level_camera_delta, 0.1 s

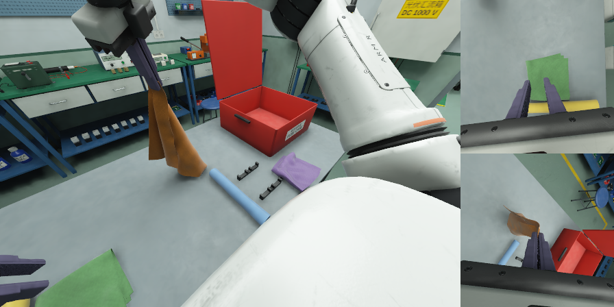R -189 127 404, -5 89 45, 30 -42 86, 2. L -341 337 53, 4 98 22, 68 13 -72, 30. Base. Head -42 42. Camera 1307, 0 67 74, 100 0 0

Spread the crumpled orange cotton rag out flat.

R495483485499486494498 L500500500 B500500500 E500500
